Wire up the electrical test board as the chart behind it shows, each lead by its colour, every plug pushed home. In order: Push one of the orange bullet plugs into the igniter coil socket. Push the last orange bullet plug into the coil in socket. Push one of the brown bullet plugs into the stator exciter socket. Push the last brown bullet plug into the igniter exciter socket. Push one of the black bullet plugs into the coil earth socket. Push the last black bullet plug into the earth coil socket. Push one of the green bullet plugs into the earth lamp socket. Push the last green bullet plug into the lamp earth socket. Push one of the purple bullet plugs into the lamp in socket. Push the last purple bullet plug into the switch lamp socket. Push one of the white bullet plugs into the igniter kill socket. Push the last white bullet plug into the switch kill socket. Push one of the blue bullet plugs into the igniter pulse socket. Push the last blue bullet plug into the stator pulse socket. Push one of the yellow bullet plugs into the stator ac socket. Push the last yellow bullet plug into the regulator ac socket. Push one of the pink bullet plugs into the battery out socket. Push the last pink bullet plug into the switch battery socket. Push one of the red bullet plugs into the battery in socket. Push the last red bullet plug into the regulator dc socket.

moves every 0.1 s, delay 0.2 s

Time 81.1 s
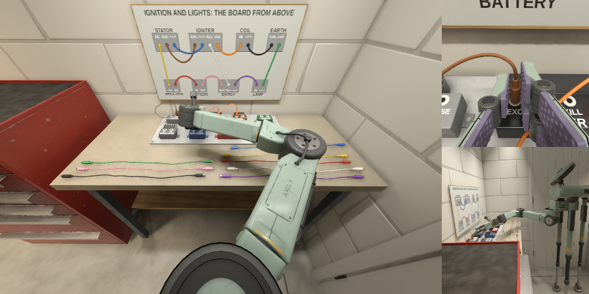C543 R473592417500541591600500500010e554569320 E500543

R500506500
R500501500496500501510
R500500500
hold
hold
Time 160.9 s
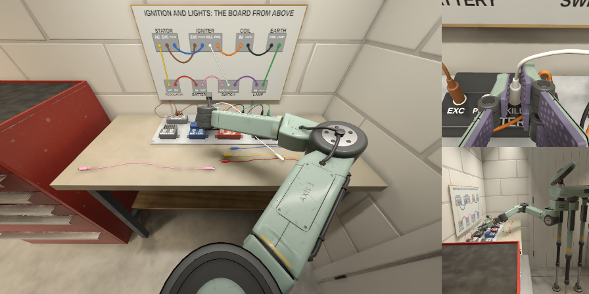C543 R489592417501542591600499500010e563556310 E500543

R500500500
hold
hold
R500498498
R501491488e503488492
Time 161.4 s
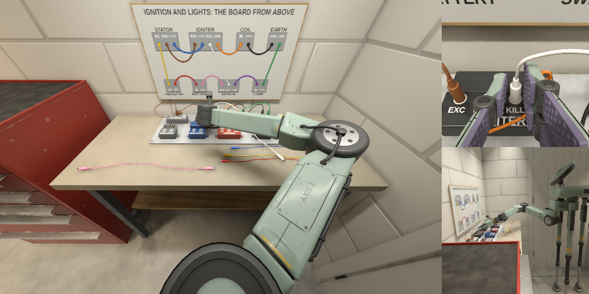C543 R489592416500544590600500500020e563555309 E500543

R502481476499500499500e508484485
R507473470494499497500e512487481
R514471468488498496529e515490478
R523473471485496495500e516495477
R530476473484495494500e515498478
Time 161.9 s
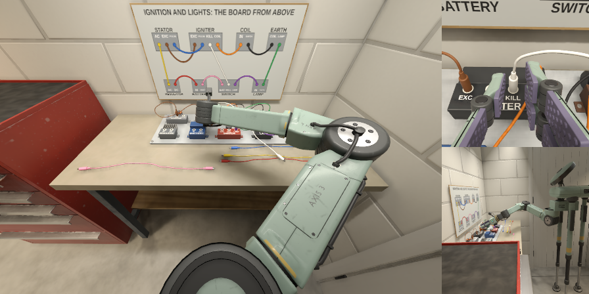C543 R492583406501549587600497501021e568549301 E500543

R535485474483495494500e514496477
R538491473483495494500e514494475
R540495473483494494500
R540499472483494495500
R539501472483494496500
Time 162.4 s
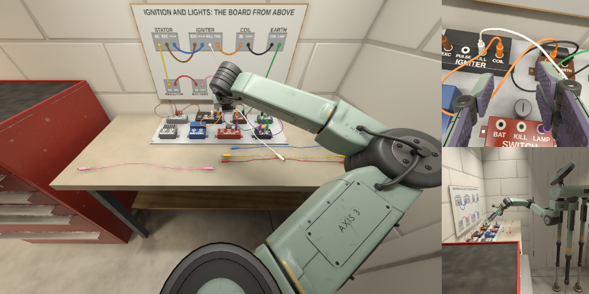C543 R511574389500574567598488514049e576547288 E500543

R540500472483494496500
R541501472483494496500
R540501473483494496500
R540502472483493497500
R539504472483492497500
